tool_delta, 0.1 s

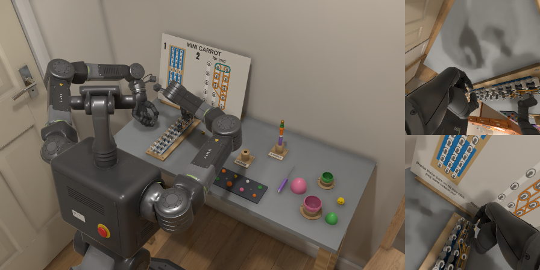R -111 1090 1276, -2 100 -3, 55 3 84, 4, tips 18 33 106, 18 61 108, 7 43 74, -10 41 66, -21 39 60. L -249 1071 1223, 65 28 -71, 51 -85 13, 1, tips 18 -35 106, 18 -59 108, 6 -43 74, -10 -40 66, -22 -39 59. Base. Camera 1132, -4 69 73, 100 5 0

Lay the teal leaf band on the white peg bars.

R498500489500500500499t500500500i500500499m500500500r500500500l500500500 L500500500500500500501t500500500i500500499m500499499r500500500l501500500 B500500500
